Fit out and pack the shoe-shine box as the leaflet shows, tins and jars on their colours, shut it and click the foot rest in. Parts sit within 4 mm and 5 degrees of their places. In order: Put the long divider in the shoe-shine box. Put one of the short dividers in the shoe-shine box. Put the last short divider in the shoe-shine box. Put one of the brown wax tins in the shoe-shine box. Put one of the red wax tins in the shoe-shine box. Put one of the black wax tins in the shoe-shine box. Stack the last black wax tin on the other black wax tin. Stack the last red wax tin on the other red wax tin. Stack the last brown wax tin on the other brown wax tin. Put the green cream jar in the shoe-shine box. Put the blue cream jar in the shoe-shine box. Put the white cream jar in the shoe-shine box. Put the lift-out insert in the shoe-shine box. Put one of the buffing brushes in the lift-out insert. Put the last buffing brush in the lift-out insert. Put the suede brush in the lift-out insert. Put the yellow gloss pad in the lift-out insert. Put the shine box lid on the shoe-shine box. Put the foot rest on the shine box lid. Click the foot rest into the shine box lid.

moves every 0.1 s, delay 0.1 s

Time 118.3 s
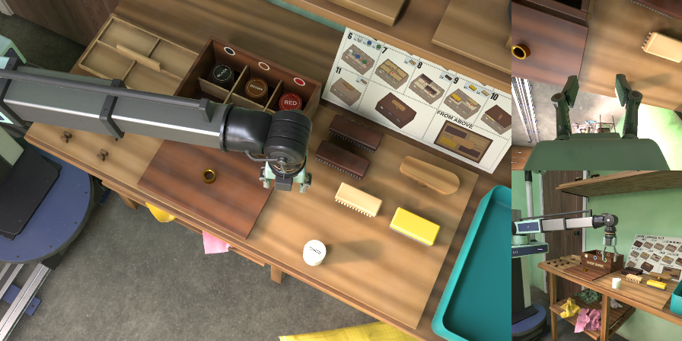C568 R508774349501600501598499482060e484720355

R532519441500504500500
R527521449500503500500
R521520461499503500500
R513515474
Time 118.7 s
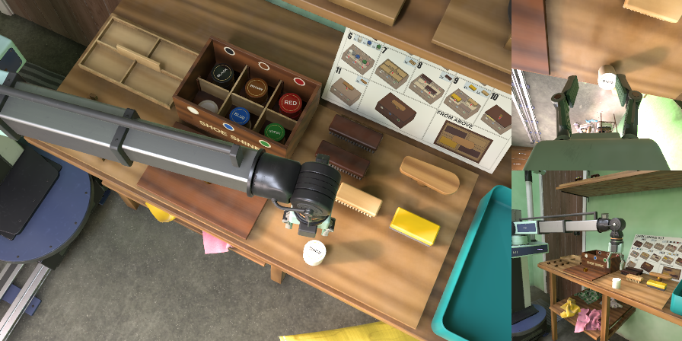C568 R519780328500600501597500477060e495724336

R507509487
hold
hold
hold
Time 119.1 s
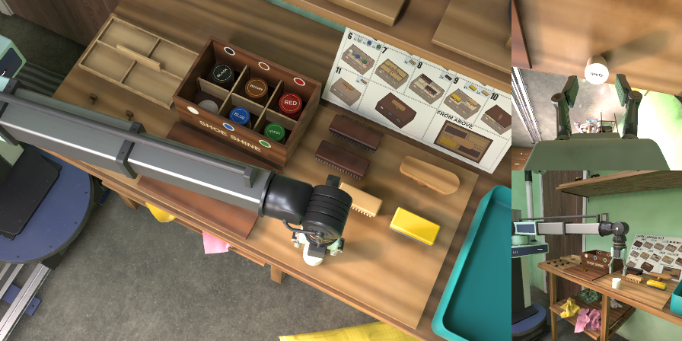C568 R522784322500600501597500476060e498728330

R500510500
R500521500
R500529500
R500529500
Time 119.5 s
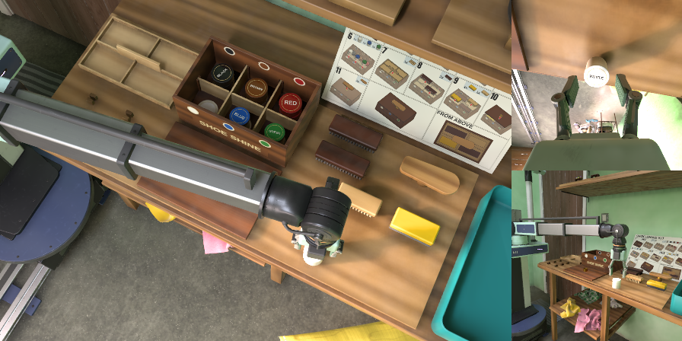C568 R522787322500600500597500476060e498730330

R499520500
hold
hold
R500501500
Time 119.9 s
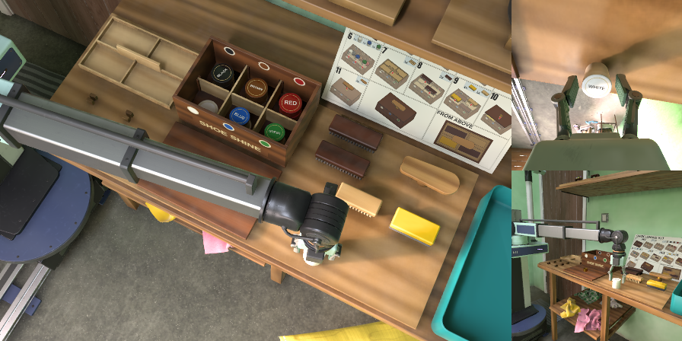C568 R522794322500600500597500476060e498737330

R500501500500500500471
R500501500
R500501500
hold
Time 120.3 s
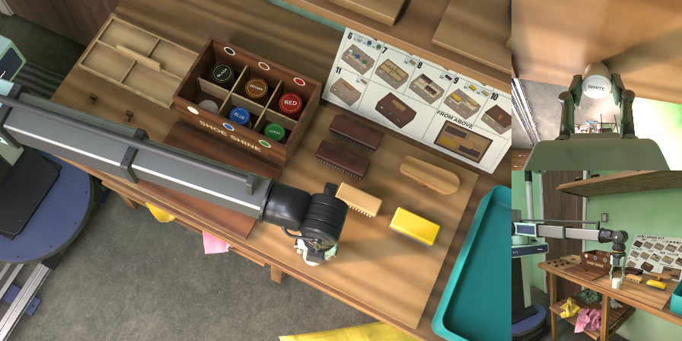C568 R522794322501600500597500476045e498737330

hold
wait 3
R500490501
R498478503
R492463511500503500500
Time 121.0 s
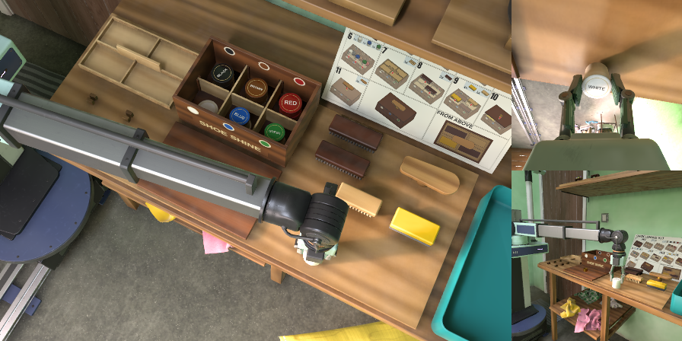C568 R522793322500600500597500476045e498737330

R485455521500507500500
R475459535500512500500
R468468547500515500500
R462476555500517501500
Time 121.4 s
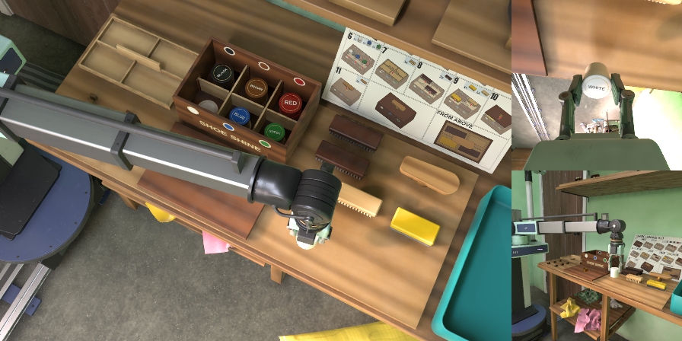C568 R517779329501600500594499467045e494725336

R461480557500518501500
R460481557500519500500
R460482557500519500500
R460482558501519500500
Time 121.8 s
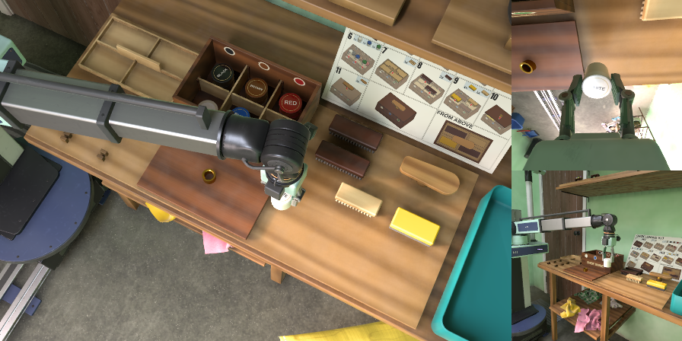C568 R504772349500600500585499448045e482719353

R460481557501519500500
R460482557501519501500
R460482557500518500500
R460482557500518500500
